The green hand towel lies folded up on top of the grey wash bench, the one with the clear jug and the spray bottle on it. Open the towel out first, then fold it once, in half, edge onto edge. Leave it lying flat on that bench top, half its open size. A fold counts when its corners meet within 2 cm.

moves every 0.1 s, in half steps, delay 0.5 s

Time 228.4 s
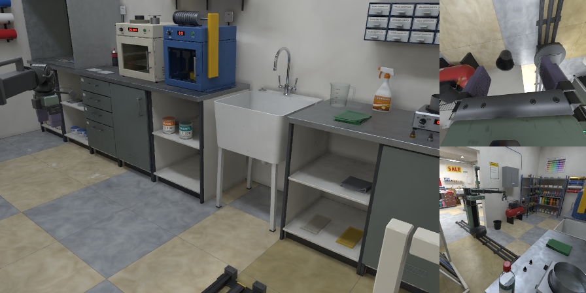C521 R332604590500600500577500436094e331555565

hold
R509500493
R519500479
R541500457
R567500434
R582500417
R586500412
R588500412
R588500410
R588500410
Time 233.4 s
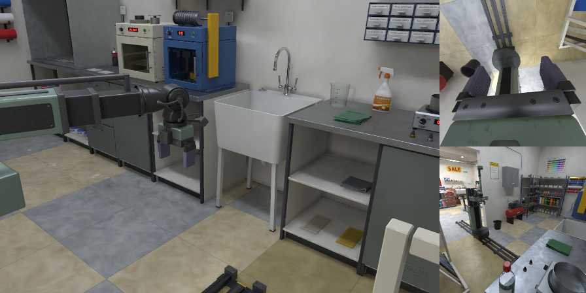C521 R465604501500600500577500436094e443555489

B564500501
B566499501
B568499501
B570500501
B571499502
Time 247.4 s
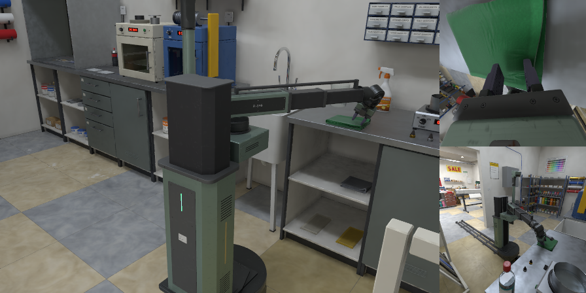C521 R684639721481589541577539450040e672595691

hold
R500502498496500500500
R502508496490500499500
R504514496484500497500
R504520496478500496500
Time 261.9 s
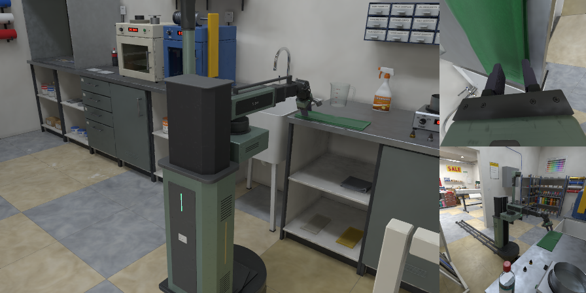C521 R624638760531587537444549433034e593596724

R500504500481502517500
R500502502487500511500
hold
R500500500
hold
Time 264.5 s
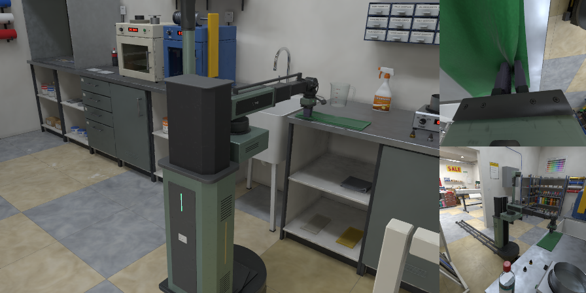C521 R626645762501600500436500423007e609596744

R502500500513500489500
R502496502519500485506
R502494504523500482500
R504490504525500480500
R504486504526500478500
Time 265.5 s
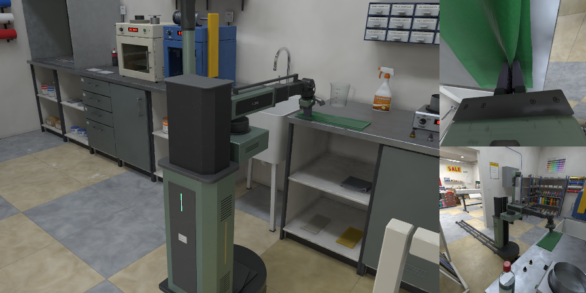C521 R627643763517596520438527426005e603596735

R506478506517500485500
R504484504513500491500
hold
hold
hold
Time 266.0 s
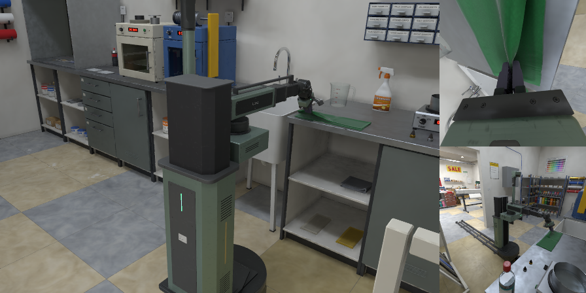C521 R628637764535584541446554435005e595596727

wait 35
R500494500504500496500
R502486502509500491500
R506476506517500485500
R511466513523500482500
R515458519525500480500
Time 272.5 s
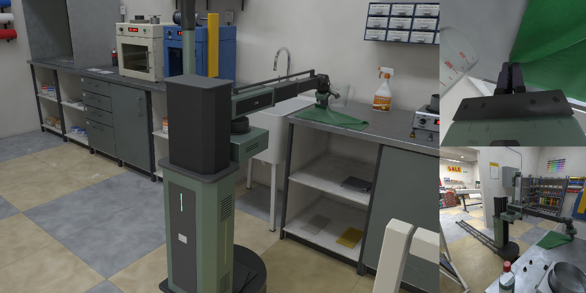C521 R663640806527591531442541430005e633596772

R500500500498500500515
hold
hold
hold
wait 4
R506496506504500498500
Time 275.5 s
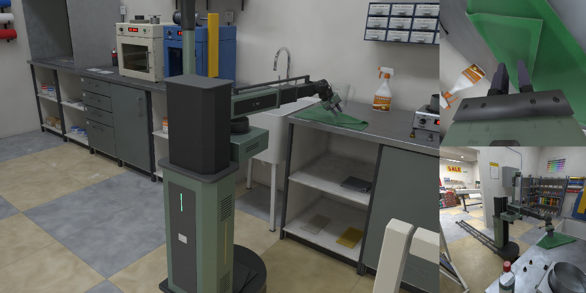C521 R665634745562578508422562495020e617596725

R496502502502502502514
R494506504504504506500
R492514503503508516500
R492522505502510524500
R492524505502508528500
R494522504502506530500
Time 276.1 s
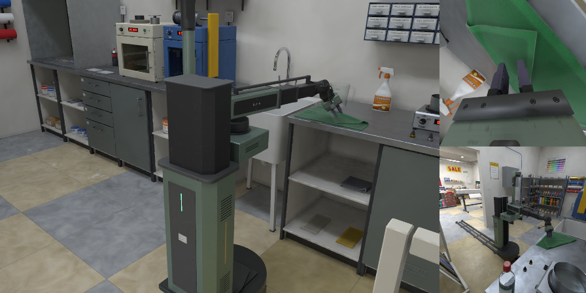C521 R665635742559581505419559498020e617596724

R496520502500502532500
R498518502498500532500
R500514500498500532500
R502512500498500532500
R500508500498500532500
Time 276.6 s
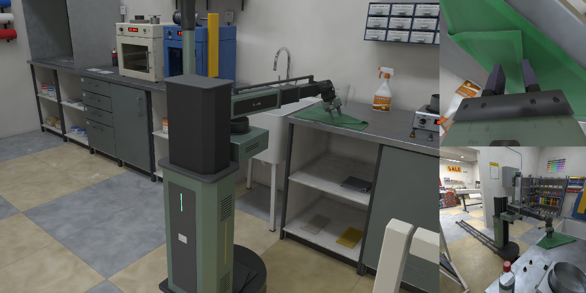C521 R663639743545589503411545505034e622596726

R500504500498500528500
R500502500499500520500
R500500500499500514500
R500500500
hold
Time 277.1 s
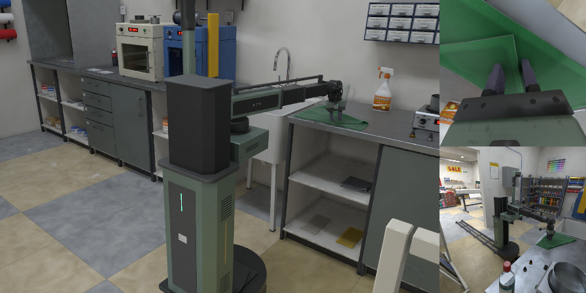C521 R662644744514599501401514506034e634596728

hold
hold
R504502500500500500496
R506502500
R508500501
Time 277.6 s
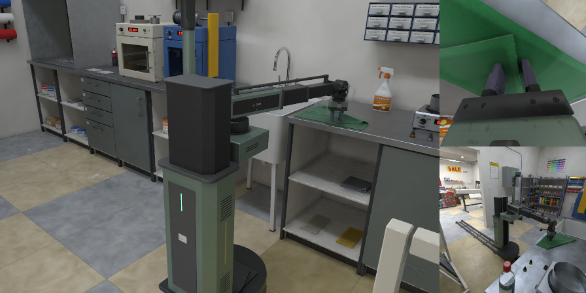C521 R662645744500600500400500505034e642596729

R508500499
R508500499
R508500501500500500496
R508500501
R508500501500500500496
hold
R502500500500500500496
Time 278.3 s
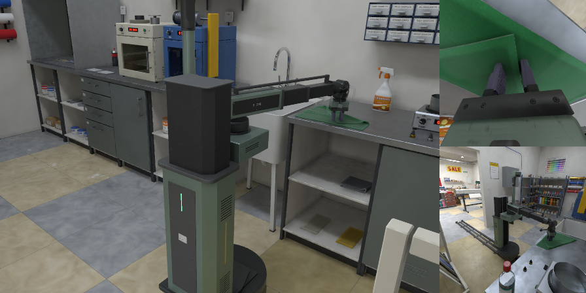C521 R664645743500600500400500505030e644596729

hold
R500500500500500500496
hold
R500500500500500502496
hold
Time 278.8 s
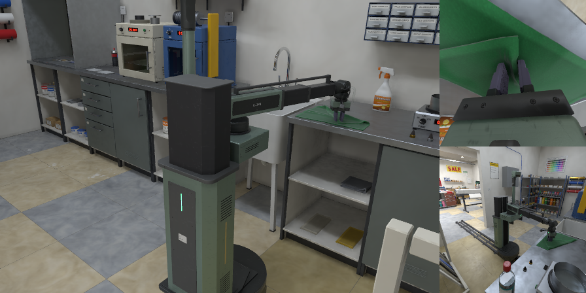C521 R666645744500600500400500505022e645596729

R500500500500500500497
hold
R500500500500500500497
R500500500500500496500
R500500502501500490500
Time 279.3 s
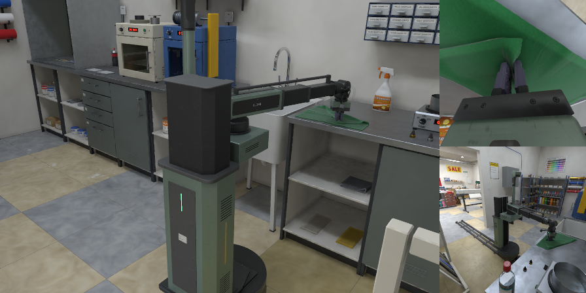C521 R666645744500600500400499505010e646596729

R500498504503500482500
R502496504504500474500
R504494506504500470506
R503490508506500468500
R505486510506500466500
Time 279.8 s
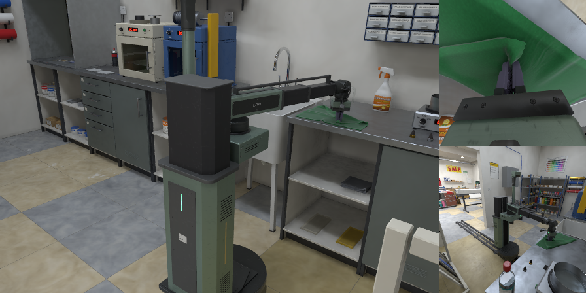C521 R666645743501600501400501505005e645596729

R505482512504500466500
R507478513504500468500
R509476513506500468500
R507474515506500468500
R507474517504500470500
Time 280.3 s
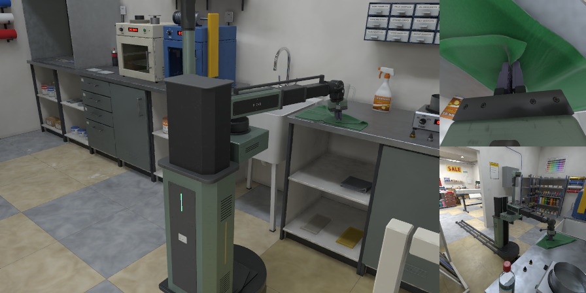C521 R666643745524597504403523506005e635596728

R507478513504500476500
R505486508503500484500
R502492504
hold
hold
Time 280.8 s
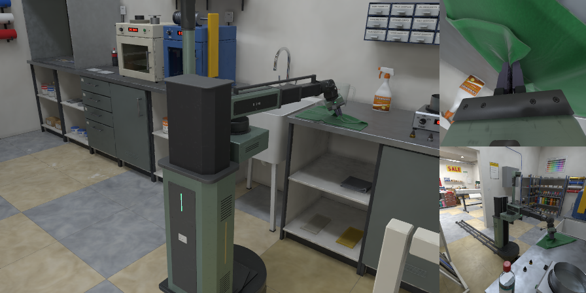C521 R668637749551586509414551508005e624596728

hold
hold
hold
hold
R500500500500500498500
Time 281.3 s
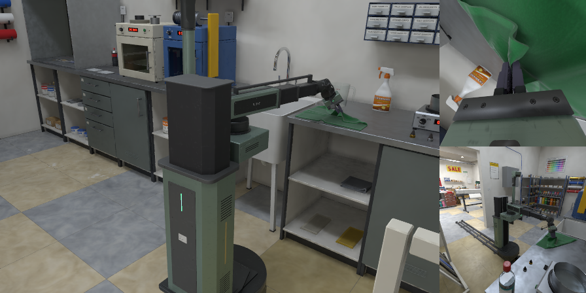C521 R669634751561578510421560509005e621596729

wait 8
R502494500502498496500
R504488502507496490500
R508480507511492485500
R511472509517486481500
R515468511519480479500
R521466515519478479500
R529466520513476479500
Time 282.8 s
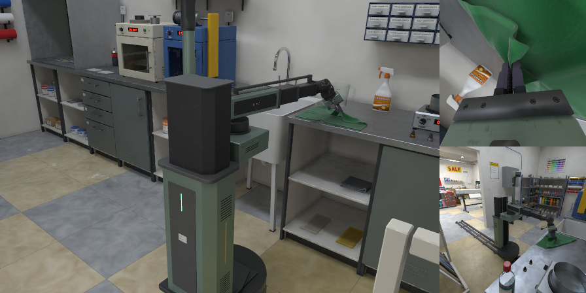C521 R670634751562577511422562509005e620596729

R534466524506474476500
R542472527496476476500
R548482527486480477500
R550492528477482480500
R552500526473482484500
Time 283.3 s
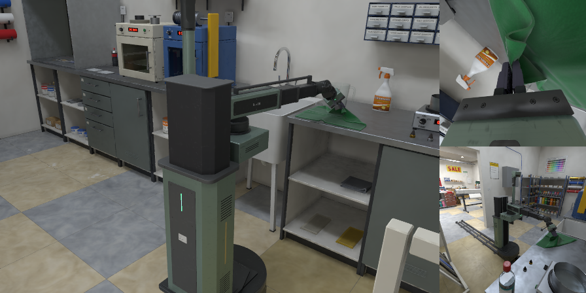C521 R673627754571563531432573509005e619596722

R555510522470482492500
R555518518470482498500
R555526514470482502500
R556530508469484508500
R552536504469486514500
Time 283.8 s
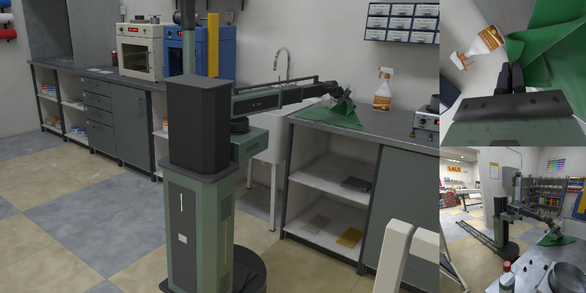C521 R685621761574551543448585489005e629596725

R548538499471486520500
R544540495474488522500
R541538493476490524500
R533534492478492527500
R527530492480494527500
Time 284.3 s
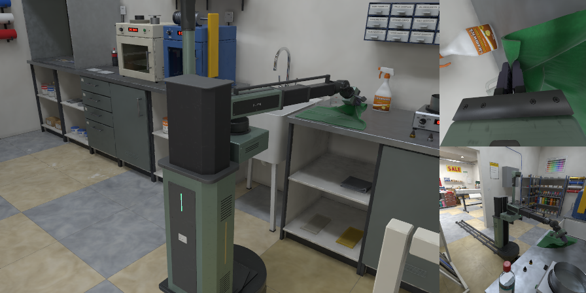C521 R699625765569560540454580460005e647596732

R519522491485496521500
R510514495491498513500
hold
hold
hold
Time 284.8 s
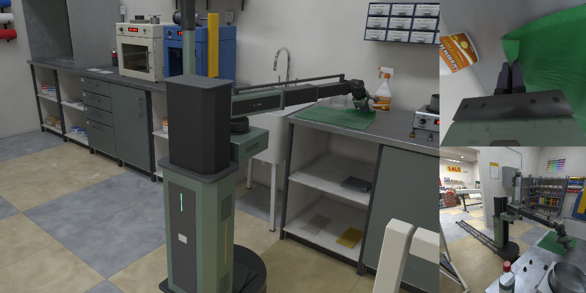C521 R712636764549582528446554436005e667596737

hold
hold
hold
R500502498
R500508498
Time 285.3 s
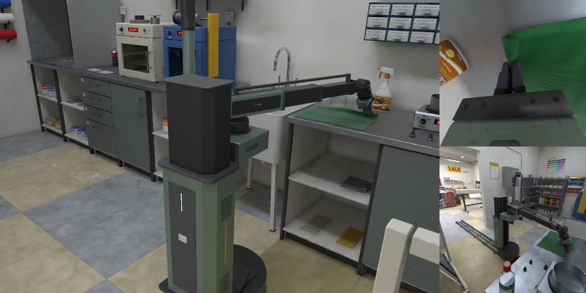C521 R715639763539589523442543431005e675596738

R500510500
hold
hold
R500500500498500500515
hold
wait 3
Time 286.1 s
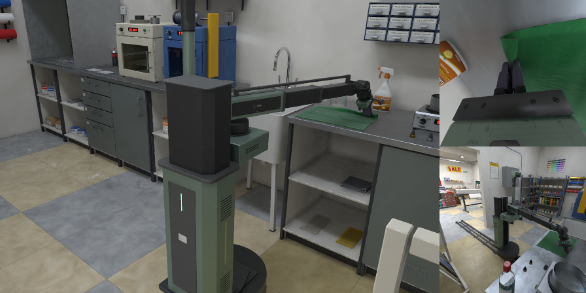C521 R715641763539589523442543431005e675597738

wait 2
R510496505502500496500
R519490513507500490500
R527478520513500479500
R527458522521500463500
R498452526515490457500
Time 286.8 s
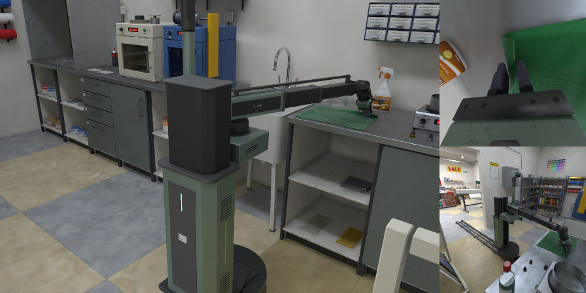C521 R715641763539589522442543431020e675597739

R455460535497476458500
R423474545479466462500
R408488552466462470500
R406496552460460475500
R408500552459460479500
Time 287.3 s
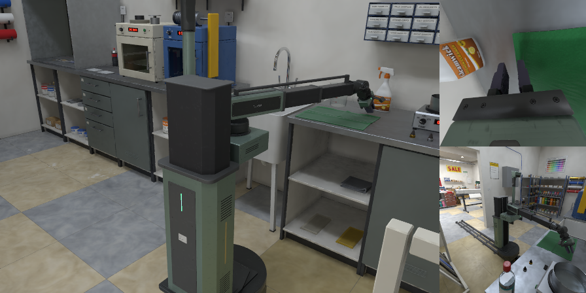C521 R720635767556576532453561436020e673597738

R406500552459460479500
R406502554457462479500
R408504552457462483500
R408510552457460487500
R408514552457460491500
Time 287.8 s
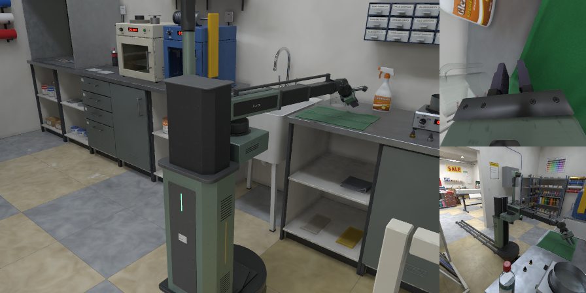C521 R698630780565567535497548413020e649597746

R410516552456460495500
R412520548456460497500
R417522546458460501500
R433520537468468504500
R456512525480478505500
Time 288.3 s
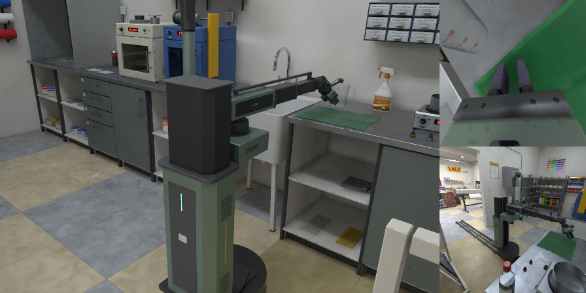C521 R675631793565569532534512407020e626597759

R477506512488488503500
hold
R500502502
hold
R500500500
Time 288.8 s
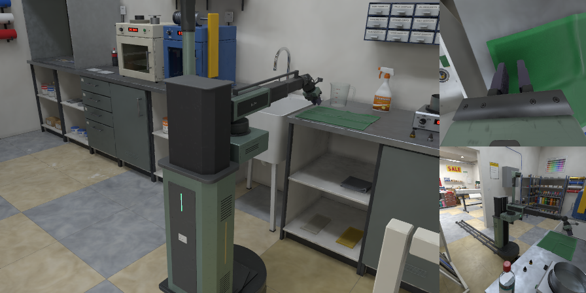C521 R652636806556579526565478427020e610597773

hold
R500500500500500502514
R500504502498500506500
R498510504495498510500
R495518508493498518500
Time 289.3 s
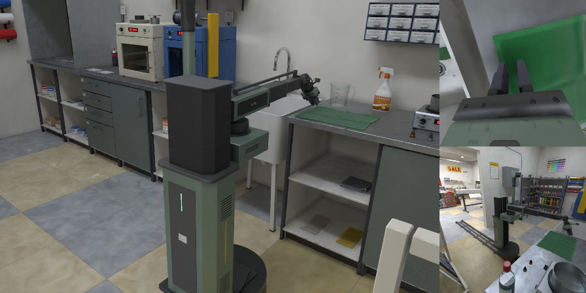C521 R649637808553581524569475432020e609597775

R495524508490498525500
R498526504488498529500
R500524502486498531500
R500520500488500531500
R500514500488500531500
R500510500488500529500
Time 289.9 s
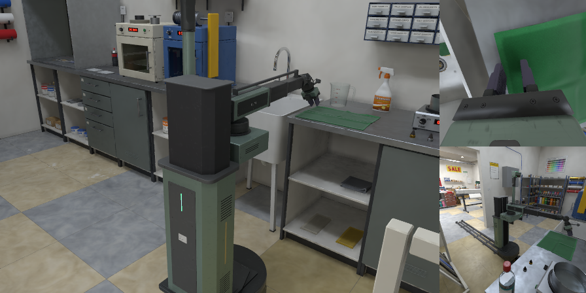C521 R648639808546586522571478434034e612597777

R500508502488500527500
R500506500492500522500
R502504500495500512500
R502502500498500506500
hold
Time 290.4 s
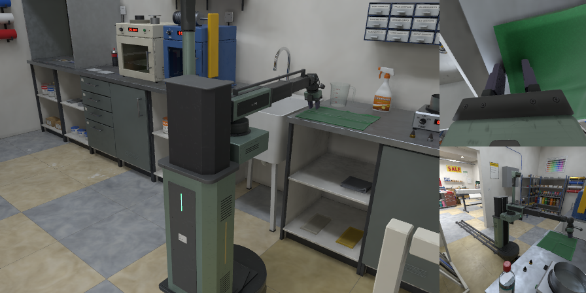C521 R648645809520597511577492436034e623597783

hold
R500502500502500500496
R502502498
R506502496
R508502497
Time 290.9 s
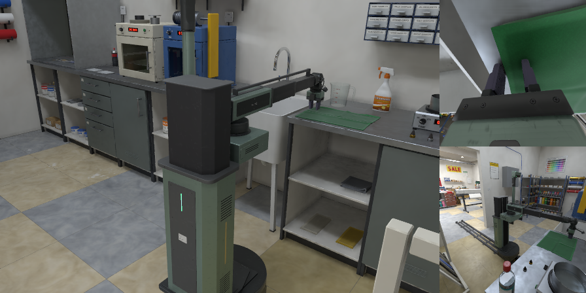C521 R648646809504600504577500437034e631597787

R506502496500500498496
R508502497
R506502496502500500496
R508502497
R506502496502500500496
hold
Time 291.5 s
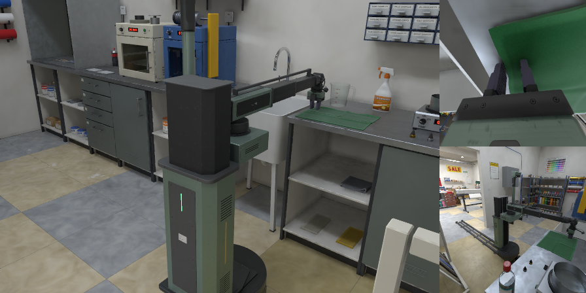C521 R649646808503600504577501437029e632597787

R504502500502500498496
hold
R502502500500500498497
hold
R500502502502500500497
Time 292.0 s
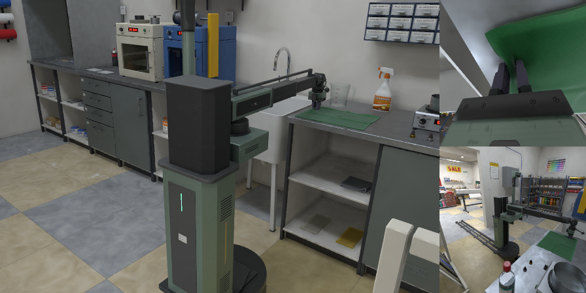C521 R650646807503600504577500437016e633597786

hold
hold
R500496502
R500484502e498482498
R500466502e498468500
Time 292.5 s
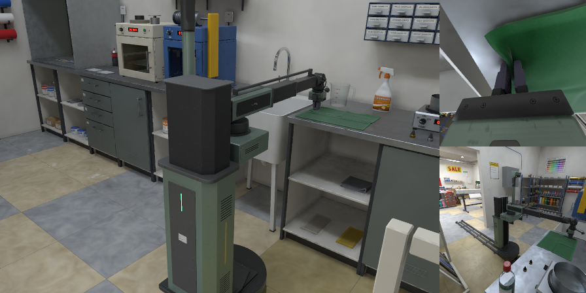C521 R651646807504600504577500437010e633597785

R500456500e498458500
R500458500e500458500
R502470500e500470500
hold
R500500500
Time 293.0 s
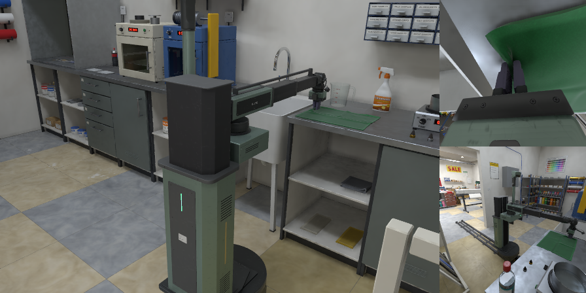C521 R651645807503600505577501437008e633596785

hold
hold
R500500496502504496500
R501500490505510492500
R501498480507516486500
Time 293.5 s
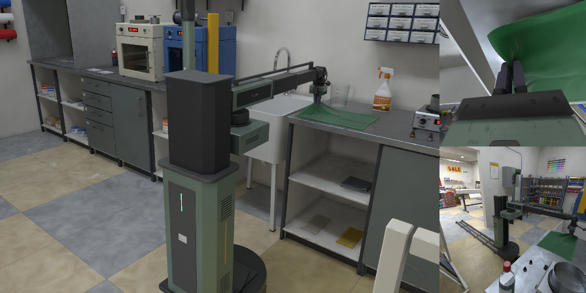C521 R651636807503600505577501437008e633587785

R504496474509522483500
R504492472508526478500
R504490470508530478500
R506490470508530478500
R508490470509530481500
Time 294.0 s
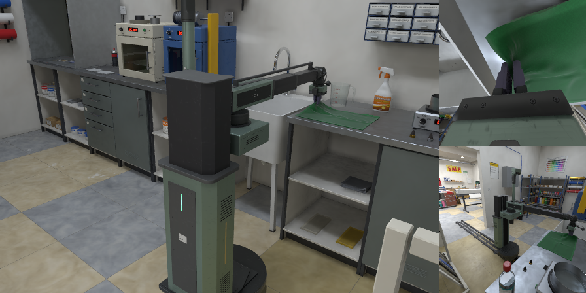C521 R651636806508599507574499433008e632587783

R508490470513530485500
R508488470517530487500
R510490471521530491500
R512492471522528496500
R514494469522528500500
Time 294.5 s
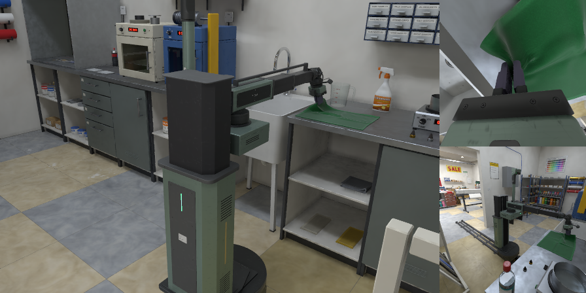C521 R652634797529595510553493415008e623587774

R514496471524528504500
R514498471524528508500
R516500469521528511500
R516502467519528513500
R516504465517528517497
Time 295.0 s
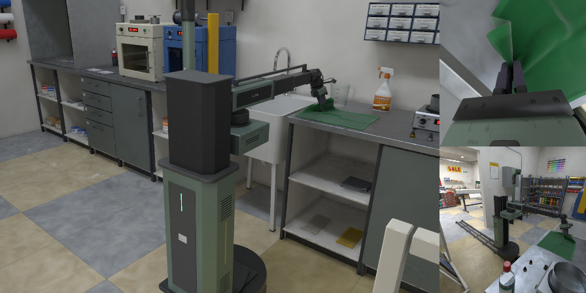C521 R655631789541590517527506404008e619587763

R519506463513526521500
R521508463508526523500
R523512459504526524500
R525514454498522528500
R530514448490514529500
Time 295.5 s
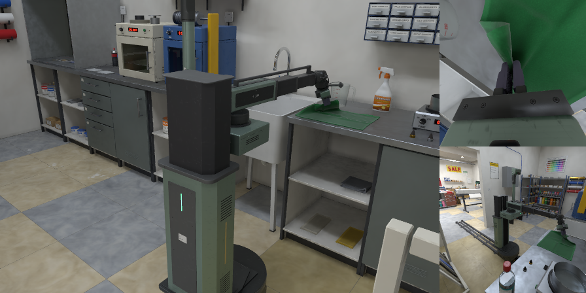C521 R659631781537590524498527404007e623587752

R536512446482504527500
R537510452479490521506
R539508459479478513500
R543504463482470505500
R546502467488466499500
